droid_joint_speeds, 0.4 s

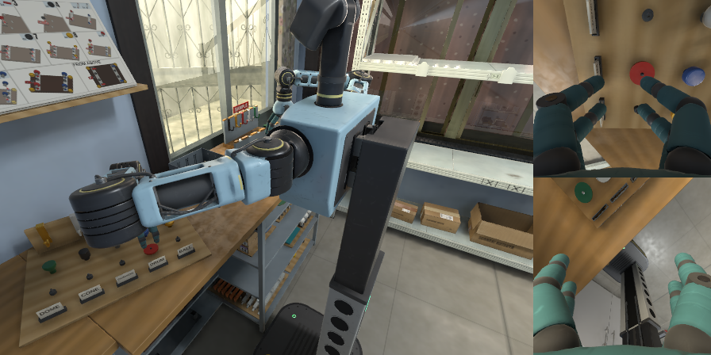R joints 125 84 -113 132 -79 96 1, 348 -303 270, 0 0 -100, -68 -73 0, 112, tips 19 -66 131, 19 66 131, -19 66 131, -19 -66 131. L joints 88 65 -105 102 -94 73 17, 458 317 107, 0 0 -100, 94 -35 0, 38, tips 18 27 131, 19 -27 131, -19 -27 131, -19 27 131. Torso joints 822. Base. Camera -169 608 676, 47 -71 -52, -83 -55 0

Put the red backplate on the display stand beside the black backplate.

[0.00, 0.00, 0.00, -0.01, 0.00, 0.00, -0.01, 0.00, 0.000, 0.000, 0.000, 0.000, 0.000, 0.000, 0.000, 0.000, 0.000, 0.000, 0.000, 0.000, -0.11, -0.20, -0.02, -0.23, -0.01, -0.11, -0.03, 0.66, 0.000, 0.000, 0.000, 0.000, 0.000, 0.000, 0.000, 0.000, 0.000, 0.000, 0.000, 0.000, 0.000, 0.000, 0.000, 0.000]
